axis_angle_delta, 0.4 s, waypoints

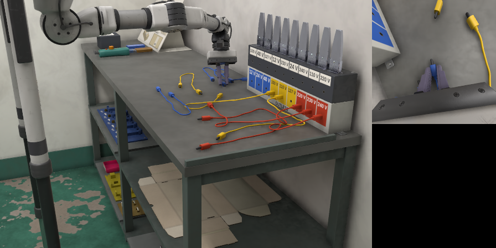R 862 127 15, -13 -40 -91, -95 32 0, 15. Base. Camera 22 -1338 489, 39 85 -36, 91 -42 -1

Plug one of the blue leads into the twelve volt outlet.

position: 0.1 -0.1 -0.2; rotation: 0.02 -0.93 0.37 0.2; gripper: 0.0
base: 0.0 0.0 0.0
